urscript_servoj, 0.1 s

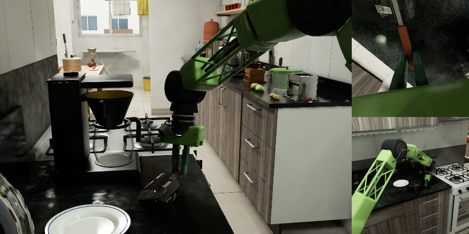R joints 12 44 78 10 64 -126, 953 -147 35, -6 17 -98, 94 34 0, 15. Torso joints 541. Base. Camera 323 553 428, 66 -72 -24, -74 -68 0
servoj([0.2032, 0.7658, 1.3617, 0.1705, 1.1130, -2.2024])
rq_move(219)
set_torso([0.541])
set_base([0.000, 0.000, 0.0000])

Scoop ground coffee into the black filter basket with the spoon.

servoj([0.2004, 0.7713, 1.3494, 0.1704, 1.1198, -2.1988])
rq_move(255)
set_base([0.000, 0.000, 0.0004])
